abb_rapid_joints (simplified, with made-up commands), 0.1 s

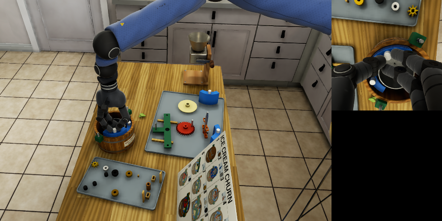R joints 98 20 -116 71 -68 19 142, 929 -122 133, -4 8 -100, 100 1 -4, 0, tips 0 -13 176, 15 16 178, -15 1 174. Torso joints 869. Base. Camera 581 627 947, 14 -73 -67, -98 -20 1
MoveAbsJ [98.0,20.2,-115.6,70.7,-68.4,19.0,141.7], v10, fine, tool0;
g_MoveTo 0.0;
Set_thumb [0.0,-12.7,176.1];
Set_index [15.2,15.7,178.2];
Set_middle [-15.2,1.5,174.3];
Set_torso [869.4];
Set_base [0.0,0.0,0.0];

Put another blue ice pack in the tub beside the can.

MoveAbsJ [97.5,20.5,-115.5,70.4,-67.9,19.3,140.7], v40, fine, tool0;
Set_thumb [0.0,-5.2,172.9];
Set_index [15.2,5.0,174.6];
Set_middle [-15.2,2.0,174.6];
